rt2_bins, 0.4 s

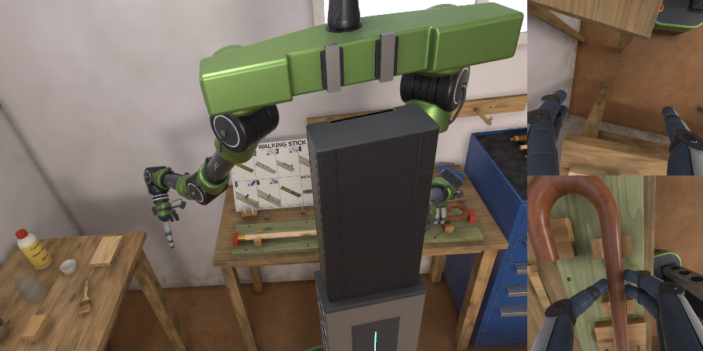R 299 -409 75, -3 -2 -100, -98 18 3, 17, tips 0 -16 144, 12 18 146, -12 18 146. L 442 594 144, 0 0 -100, -100 0 0, 126, tips 0 75 145, 12 -74 147, -12 -74 147. Base. Camera -699 213 1171, 80 -1 -60, -12 -98 -15

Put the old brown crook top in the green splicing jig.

0 128 127 123 125 126 130 251 128 128 128 128 128 128 128 128 128 128 128 128 128 128 128 0 128 128 128 128 128 128 128 128 128 128 128 128
